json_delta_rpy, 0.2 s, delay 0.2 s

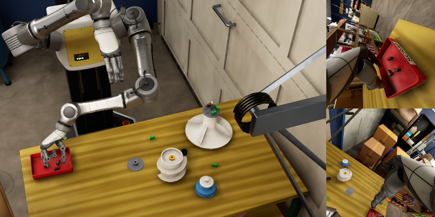R 614 9 527, 0 0 -100, 100 0 0, 104, tips 9 -10 133, 25 112 135, 7 113 135, -11 113 131. L 571 -270 50, 52 1 -86, -2 100 0, 29, tips 13 -19 134, 16 -82 136, 7 -48 76, -11 -44 68. Base. Camera 1824 -237 1544, -67 24 -70, 33 95 1

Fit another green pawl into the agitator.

{"left": {"position": {"x": -2.5, "y": 31.2, "z": 5.5}, "rotation": {"roll": -0.2, "pitch": 0.1, "yaw": 11.4}, "middle": {"middle_x": 0.0, "middle_y": 0.1, "middle_z": 1.1}}}
